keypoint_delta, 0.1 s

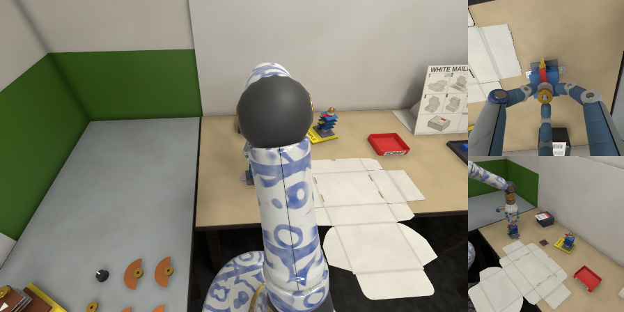R 86 562 525, 0 100 0, -82 0 58, 34, tips 0 -25 147, 22 13 147, -21 12 147. Base. Head -15 47. Camera 691, 0 73 68, 100 0 0

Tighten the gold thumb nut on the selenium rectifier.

R501499500503501525493500475t500501500i500500500m500500500
